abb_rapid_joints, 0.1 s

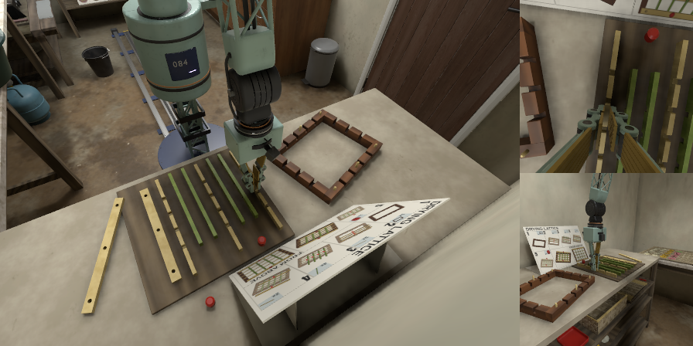R joints 1 52 112 1 16 -2, 744 -11 38, 1 0 -100, 1 -100 0, 9. Torso joints 221. Camera 1128 -228 680, -51 32 -80, 49 87 3
MoveAbsJ [1.0,51.8,112.0,0.9,15.9,-2.2], vmax, fine, tool0;
g_MoveTo 8.9;
Set_torso [221.5];

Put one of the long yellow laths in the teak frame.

MoveAbsJ [1.0,51.3,112.1,0.9,16.2,-2.2], vmax, fine, tool0;
g_MoveTo 0.0;
